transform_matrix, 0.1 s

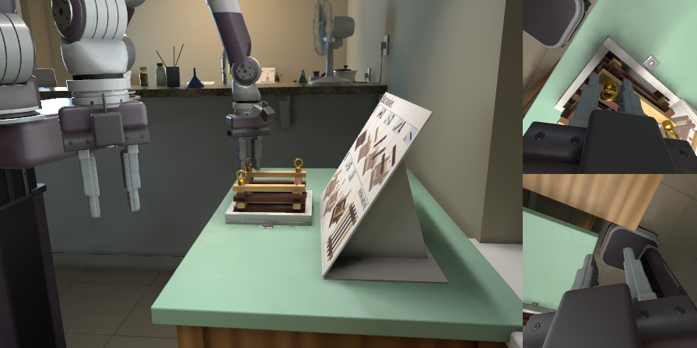R 307 -327 173, 1 -1 -100, -84 -54 -1, 36. L 387 206 97, -1 0 -100, 87 50 -1, 28. Base. Camera 565 -816 338, -14 96 -25, 99 14 -2
right matrix: 0.539 -0.842 0.013 0.307 -0.842 -0.540 -0.007 -0.327 0.013 -0.007 -1.000 0.173; gripper: 0.036
left matrix: -0.495 0.869 -0.006 0.387 0.869 0.495 -0.003 0.206 0.000 -0.007 -1.000 0.097; gripper: 0.028
base: 0.000 0.000 0.000

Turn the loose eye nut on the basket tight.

right matrix: 0.539 -0.842 0.013 0.307 -0.842 -0.539 -0.008 -0.327 0.013 -0.007 -1.000 0.173
left matrix: -0.836 0.549 -0.007 0.387 0.549 0.836 0.003 0.206 0.007 -0.001 -1.000 0.097
